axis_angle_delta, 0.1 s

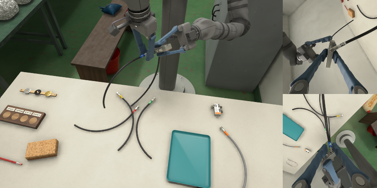R 663 -76 265, -11 8 -99, -65 -76 1, 18. L 647 -29 278, 76 -64 13, 48 41 -77, 16. Camera 1228 13 753, -61 -13 -78, -16 99 -4

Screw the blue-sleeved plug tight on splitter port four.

right position: 0.1 0.0 -0.1; rotation: 0.82 0.57 -0.02 0.4; gripper: 0.7
left position: 0.0 0.0 0.0; rotation: -0.69 -0.50 -0.52 0.2; gripper: 0.0
